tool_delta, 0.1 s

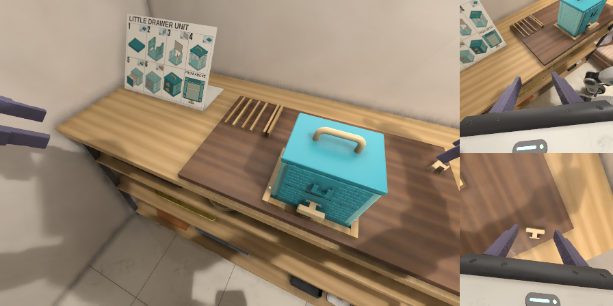R 604 393 367, -13 97 20, 85 0 52, 86. L -331 222 265, 58 71 41, 58 0 -81, 74. Base. Camera 487, 0 74 67, 100 0 0

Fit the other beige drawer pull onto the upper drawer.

R500500500500501500500 L501500500500500500500 B499500499
